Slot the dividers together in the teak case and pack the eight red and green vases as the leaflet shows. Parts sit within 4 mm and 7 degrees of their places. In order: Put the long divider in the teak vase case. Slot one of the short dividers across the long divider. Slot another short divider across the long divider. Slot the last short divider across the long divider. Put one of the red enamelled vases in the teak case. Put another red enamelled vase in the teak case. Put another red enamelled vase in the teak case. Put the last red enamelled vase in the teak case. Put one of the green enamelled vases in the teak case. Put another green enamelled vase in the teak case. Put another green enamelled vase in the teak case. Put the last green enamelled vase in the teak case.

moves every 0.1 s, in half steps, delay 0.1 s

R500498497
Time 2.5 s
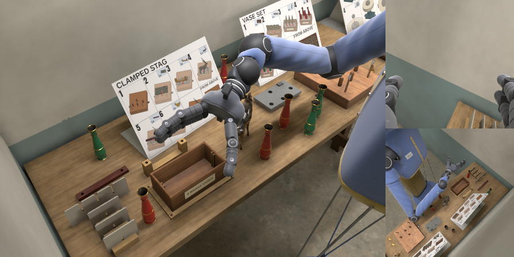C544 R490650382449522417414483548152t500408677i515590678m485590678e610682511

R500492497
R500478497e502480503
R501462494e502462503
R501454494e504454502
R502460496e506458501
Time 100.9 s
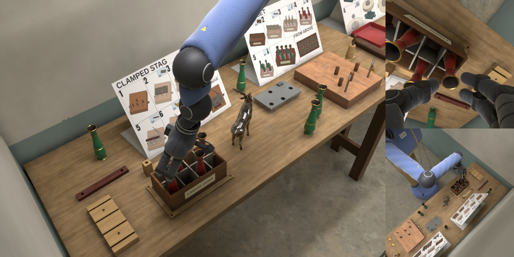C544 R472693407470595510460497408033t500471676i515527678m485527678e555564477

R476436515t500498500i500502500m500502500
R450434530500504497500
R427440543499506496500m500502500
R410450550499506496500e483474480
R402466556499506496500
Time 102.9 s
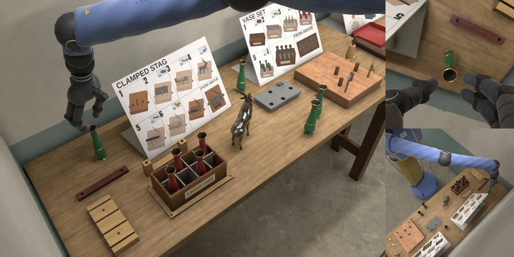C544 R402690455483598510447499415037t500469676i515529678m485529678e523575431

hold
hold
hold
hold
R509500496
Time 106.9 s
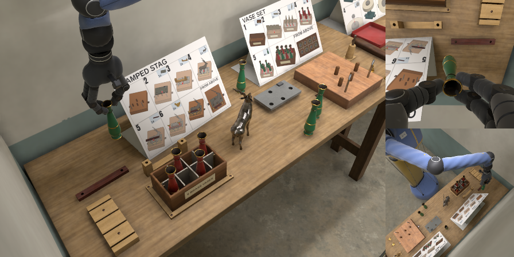C544 R426667448487598513417497445015t500481675i515519678m485518677e538556458

R614432489495550494500e549408538
R617440489495550494500e550418533
R618450487495550494500e550420527
R621460481496552495500e551442531
R620482470498552494500i500493497e544454525
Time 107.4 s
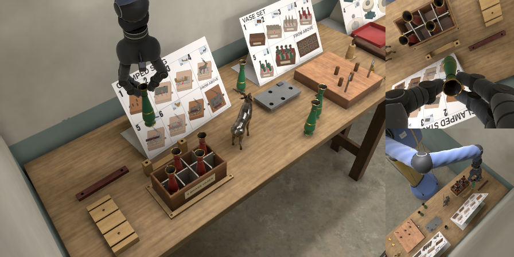C544 R457652446495599514401497487015t500481675i515519678m485518677e554529470

R617506459498550494500e532472519
R597536449501548494500e510510513
R575564446501544494500e490546510
R548582457501534494500e478564504
R526582468500524497500e474566499
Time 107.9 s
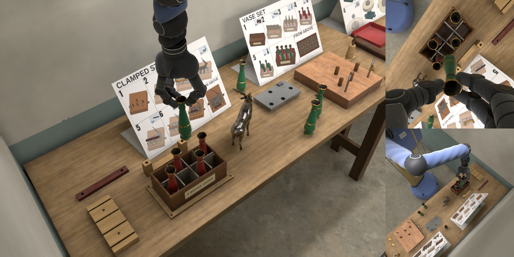C544 R482660435504599515404499529015t500481675i515519677m485517677e561526476

R513566480e482550499
R506542491500504500500
R504520495
hold
hold
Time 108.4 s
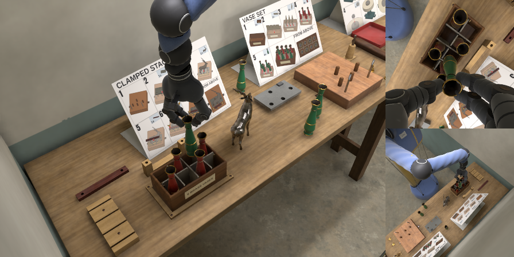C544 R485673432506599515407500537015t500481675i515519677m485517677e557536475

hold
hold
hold
R499496498
R496496498
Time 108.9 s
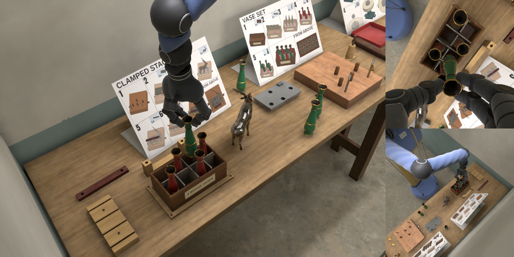C544 R485673432506599515407500537015t500481675i515519677m485517677e557536475

R495496496
hold
hold
R500498497
hold
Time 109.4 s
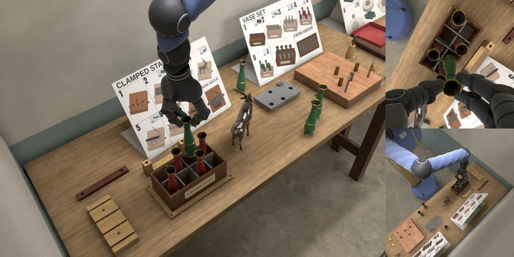C544 R484673432506599515407500537015t500481675i515519677m485517677e556537475

R500504500498498501500
R501514504498494501500
R502526506497492502500
R500532503498494504500
R501536502500496503500e498524504
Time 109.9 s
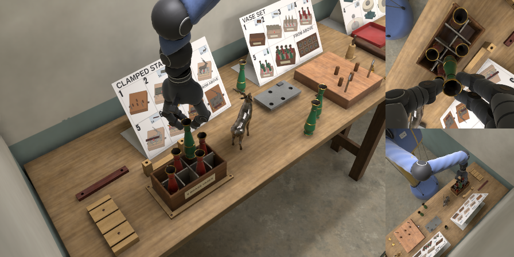C544 R484678434504599513406500533015t500481675i515519677m485517677e557539477

R500538497
R499546496
R502558496
R503558498
R500546497e488536494
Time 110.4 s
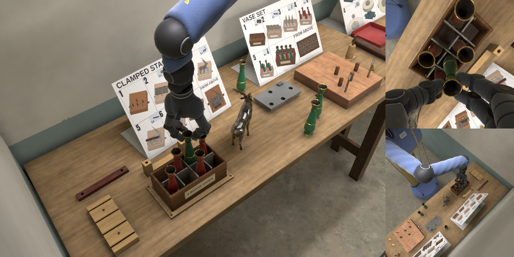C544 R484691434504599513405499532015t500481675i515519677m485517677e555548477

R500526497e491522494
R502508496e496512498
Re500506500
hold
hold
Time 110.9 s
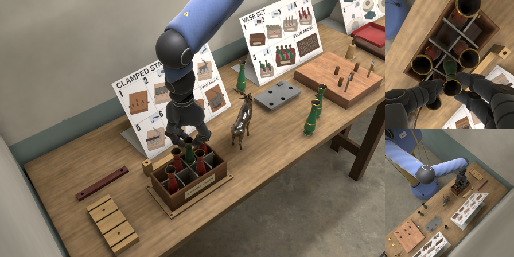C544 R484697434503599513405499532015t500481675i515519677m485517677e554552476

R500502497e506518508
R500510497498500501500e508534511
R502512499e507534510
R499506498t500505499i500495499m500498500e506530508
R500502497t500502500i500498500m500499500e504522505
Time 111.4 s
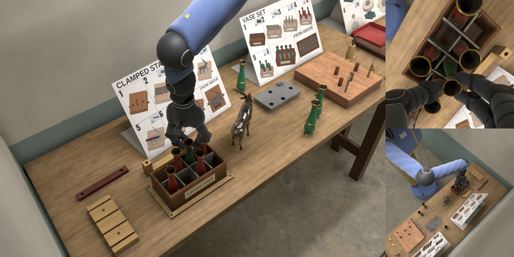C544 R484699434503599512405499532015t500481675i515519677m485517677e556556478

Rt500499500i500501500m500501500
Rt500497500i500503500m500502500
R500498497t500496500i500504500m500504500
Rt500495500i500505500m500505500
Rt500494500i500506500m500507500
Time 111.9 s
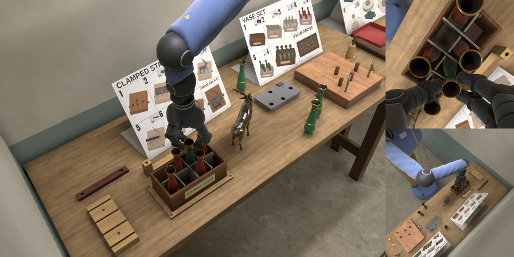C544 R484700434503599512405499532021t500477676i515521677m485520677e556558478

Rm500506500
Rt500497501
Rt500498501i500502501m500503501
hold
R500496497
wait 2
R502496496
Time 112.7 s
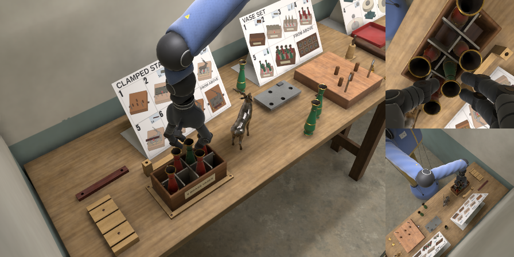C544 R484699434503599512405499532034t500471677i515528678m485528678e556558478

hold
hold
hold
R500494497500500497500
R500490497t500504500i500495500m500495500
Rt500505500i500494500m500494500
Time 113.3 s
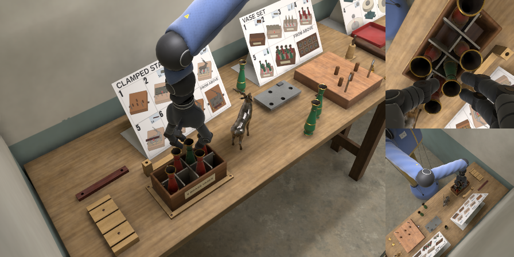C544 R484699434504599512405500532034t500471677i515528678m485528678e556558478

R500496497t500505500i500494500
Rt500505500i500494500m500494500
Rt500505500i500494500m500494500
Rt500505500i500494500m500494500
Rt500500499i500494500m500499500
